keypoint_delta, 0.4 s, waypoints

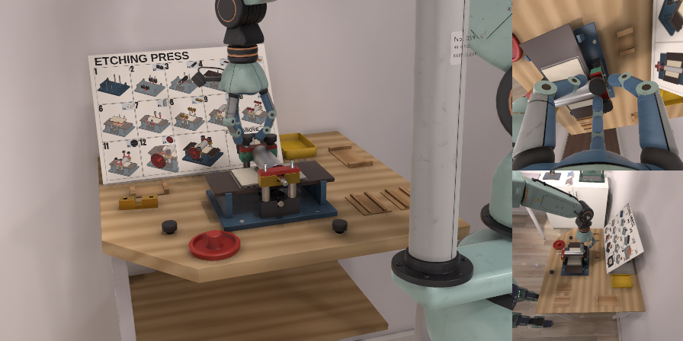R -28 350 1100, 1 100 0, 54 0 84, 38, tips 0 -27 146, 23 13 146, -23 14 146. Base. Camera 482, -1 36 93, 100 2 0

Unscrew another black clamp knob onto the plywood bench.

R501502500476499547520499453t500502500i498499500m501499500 B500500500
